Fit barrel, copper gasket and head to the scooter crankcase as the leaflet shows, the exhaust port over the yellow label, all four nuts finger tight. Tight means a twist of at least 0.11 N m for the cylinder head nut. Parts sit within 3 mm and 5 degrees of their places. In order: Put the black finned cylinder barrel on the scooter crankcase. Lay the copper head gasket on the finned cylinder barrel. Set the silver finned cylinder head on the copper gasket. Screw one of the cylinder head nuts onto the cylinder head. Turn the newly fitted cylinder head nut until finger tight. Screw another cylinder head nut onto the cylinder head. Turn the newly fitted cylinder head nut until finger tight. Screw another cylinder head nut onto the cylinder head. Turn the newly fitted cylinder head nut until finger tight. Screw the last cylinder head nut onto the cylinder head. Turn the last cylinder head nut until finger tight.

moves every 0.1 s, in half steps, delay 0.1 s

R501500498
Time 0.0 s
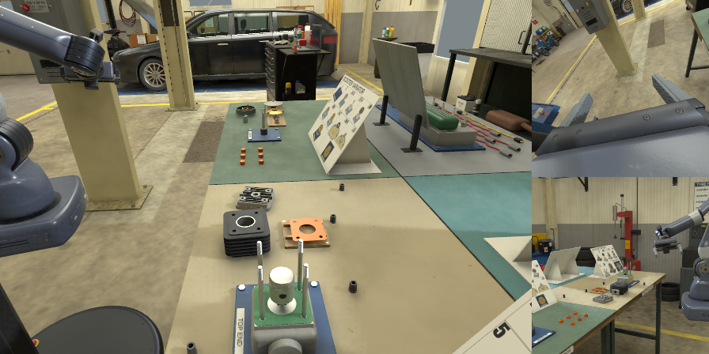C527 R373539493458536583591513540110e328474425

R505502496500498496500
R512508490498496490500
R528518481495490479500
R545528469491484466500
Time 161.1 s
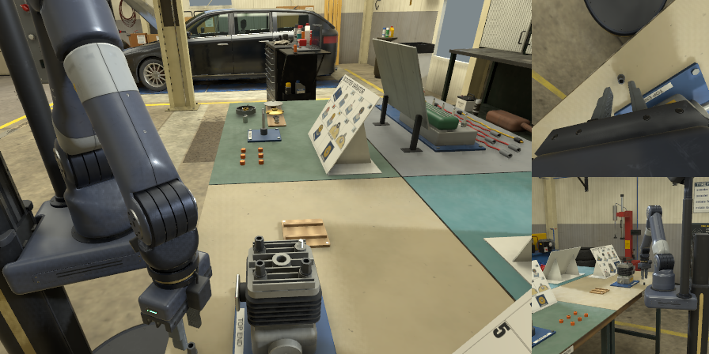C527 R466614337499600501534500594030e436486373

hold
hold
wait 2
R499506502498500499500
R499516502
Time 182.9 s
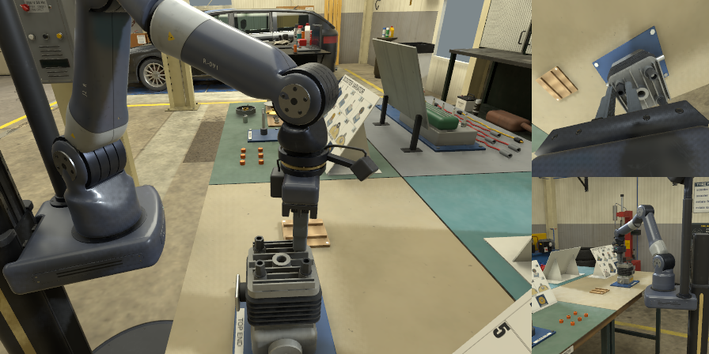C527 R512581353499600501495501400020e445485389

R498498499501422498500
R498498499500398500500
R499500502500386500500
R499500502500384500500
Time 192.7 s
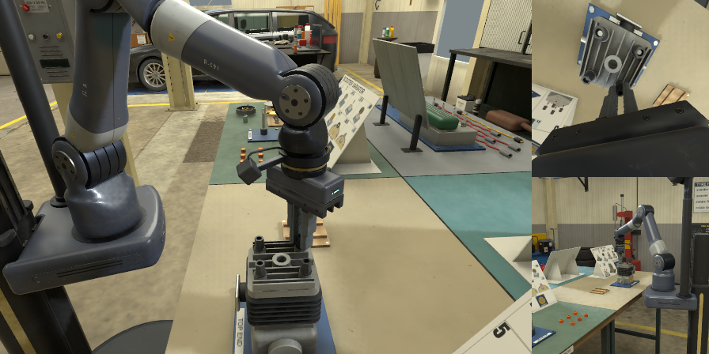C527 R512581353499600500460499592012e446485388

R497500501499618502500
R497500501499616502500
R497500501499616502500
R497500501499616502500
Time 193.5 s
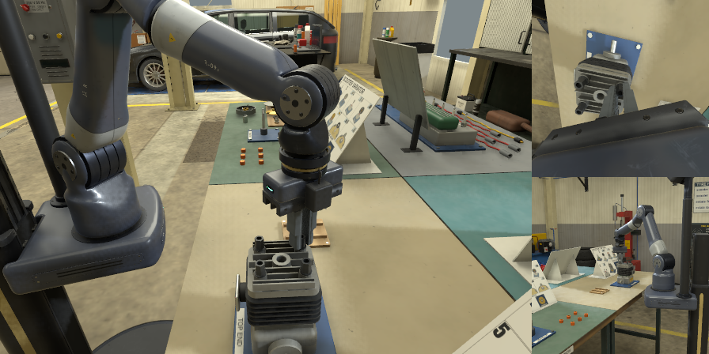C527 R512581353499600501595501532012e446485388

R497500501499588502500
R497500501500576500500
R497500501500562500500
R497500501500550500500
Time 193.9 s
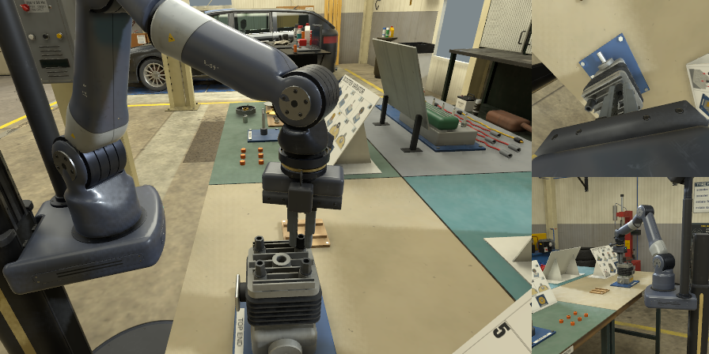C527 R512581353499600501595501469012e446485388

R497500501500540500500
R497500501499532502500
R497500501499526502500
R497500501500514500500
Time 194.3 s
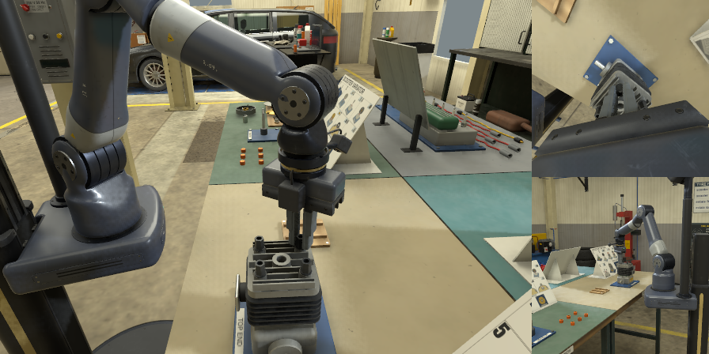C527 R512581353499600501583501444012e446485388

hold
R497500501500502500500
hold
R497500501500500500512
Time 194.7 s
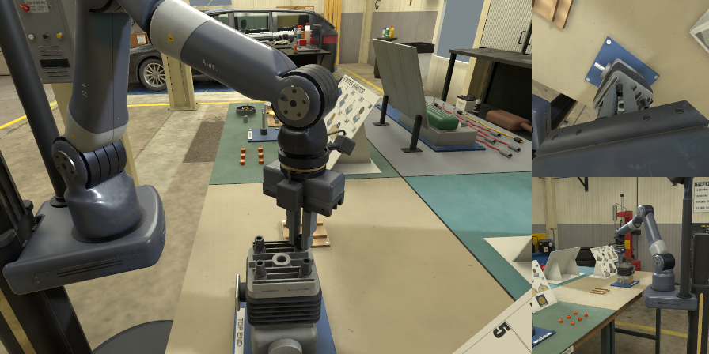C527 R512581353499600501580501440012e445485388

hold
hold
hold
R500496500
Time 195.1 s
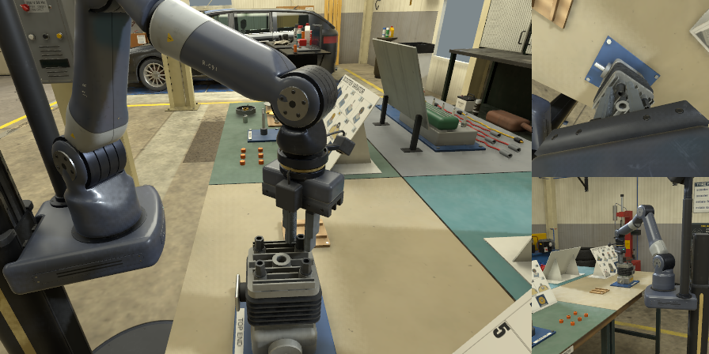C527 R512581353499600501580501440024e445485388

R500488500
R499474502
R494450503
R485432508
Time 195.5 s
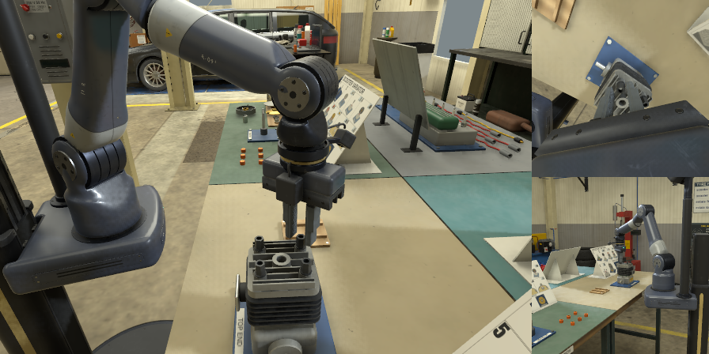C527 R511575353500600501580501440024e443483390

R461430518
R439438531
R420452542
R413464545
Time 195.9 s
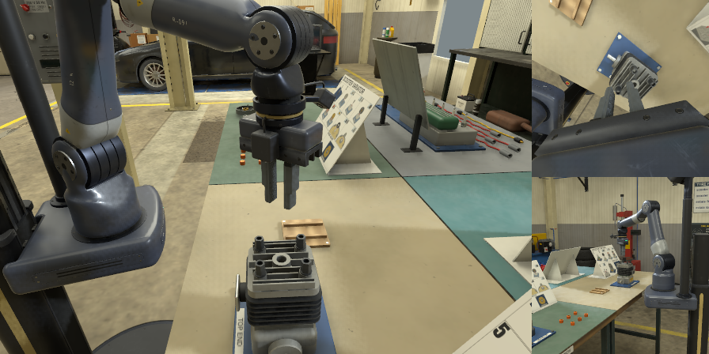C527 R499562360500600501580501441024e429477397

R420472542
R432476535
R451484524
R469490516
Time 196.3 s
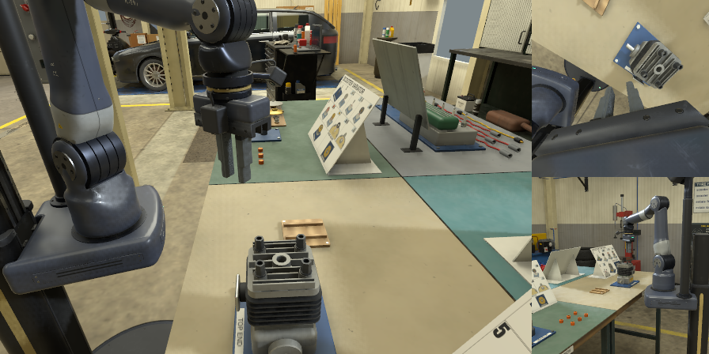C527 R484557368500600501580500441024e413473405

R487496507
hold
hold
hold
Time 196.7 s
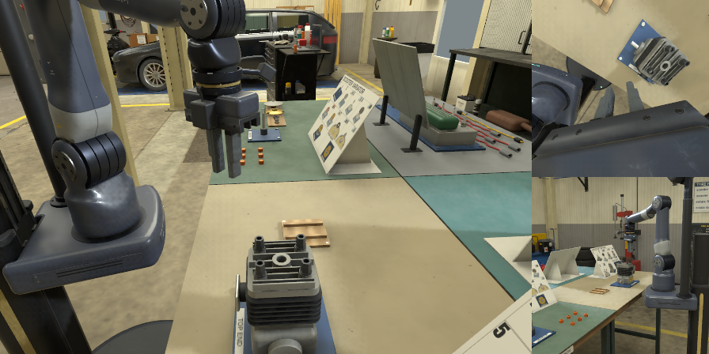C527 R483556368499600501580501441024e412473406

hold
hold
hold
hold
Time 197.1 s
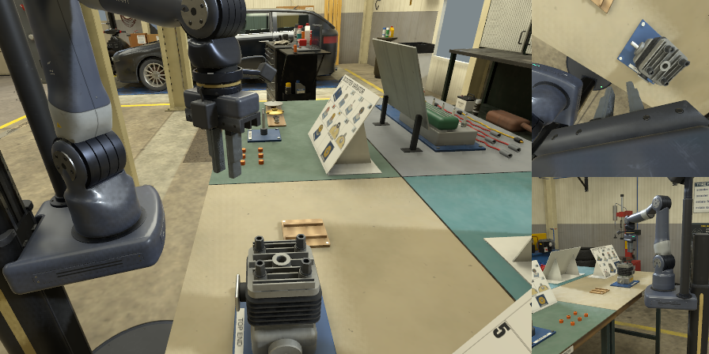C527 R483556368499600501580501441024e412473406

hold
hold
hold
hold
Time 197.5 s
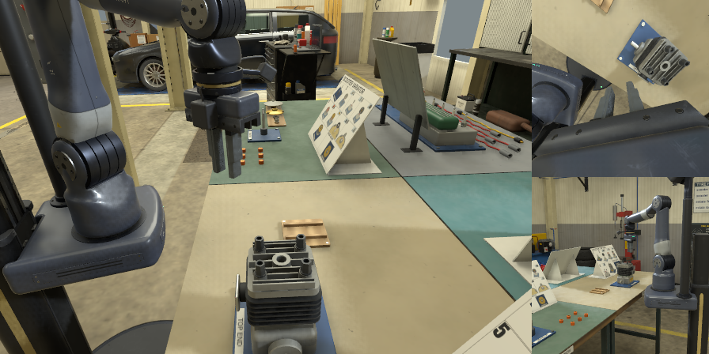C527 R483556368499600501580501441024e412473406

done
